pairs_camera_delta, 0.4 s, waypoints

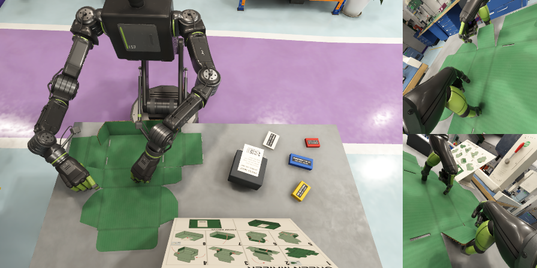R -399 184 830, 25 61 75, 69 42 -58, 30, tips 16 16 107, 16 77 108, 6 44 74, -10 40 66, -21 39 60. L -218 154 864, -2 47 88, 68 -64 36, 47, tips 15 -3 125, 15 -87 126, 7 -43 73, -10 -40 65, -21 -39 58. Base. Camera 1657, 2 -46 -89

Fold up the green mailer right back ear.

R: position x=+72 y=-4 z=-1 rotation rx=+5.4 ry=+0.0 rz=+0.1 grip=-1 thumb thumb_x=+0 thumb_y=+1 thumb_z=+0 index index_x=+0 index_y=-1 index_z=+0 middle middle_x=+0 middle_y=+0 middle_z=+0 ring ring_x=+0 ring_y=+0 ring_z=+0 little little_x=+0 little_y=+0 little_z=-1 | L: position x=+1 y=+3 z=+8 rotation rx=+0.1 ry=+0.0 rz=-0.1 grip=-6 thumb thumb_x=-1 thumb_y=+2 thumb_z=+0 index index_x=+0 index_y=-3 index_z=+0 middle middle_x=+0 middle_y=+0 middle_z=+2 ring ring_x=+0 ring_y=+0 ring_z=+0 little little_x=+0 little_y=+0 little_z=+0 | base forward=-1 left=+0 turn_left=+0.0
